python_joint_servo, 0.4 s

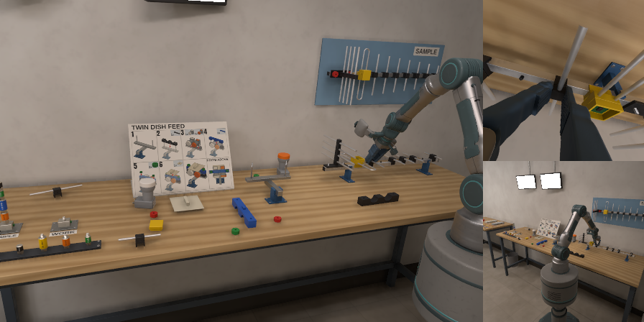R joints 31 28 106 21 16 -27, 603 -309 97, 48 -17 -86, 37 93 2, 20. Torso joints 164. Base. Camera -206 1275 631, 69 -64 -33, -66 -75 5
arm.servo_j([0.533, 0.497, 1.853, 0.360, 0.281, -0.465])
arm.gripper.move(0.020)
torso.move(0.164)
base.move(0.000, 0.000, 0.000)

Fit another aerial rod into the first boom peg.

arm.servo_j([0.534, 0.494, 1.851, 0.356, 0.288, -0.461])
arm.gripper.move(0.033)
